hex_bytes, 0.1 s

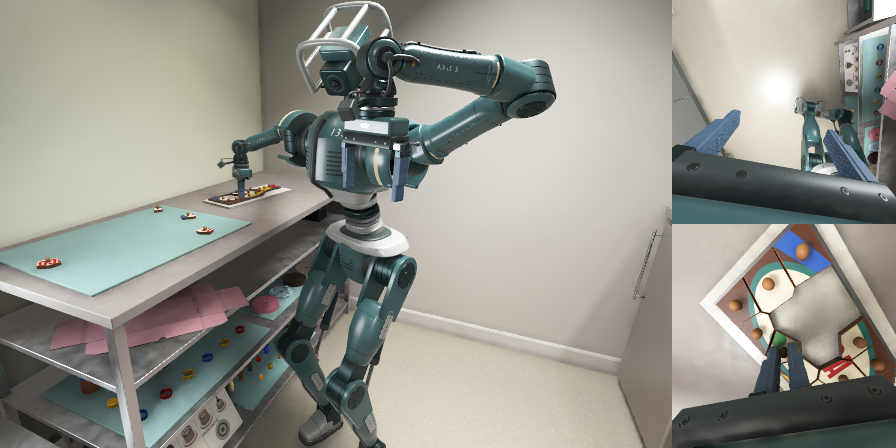R -413 440 1664, -3 100 -7, -51 4 86, 11. L 67 156 662, 0 100 0, -65 0 76, 110. Base. Camera 1335, 1 32 95, 100 -3 0

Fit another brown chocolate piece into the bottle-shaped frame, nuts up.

800800800800800800EA6800800800800800800000800800800
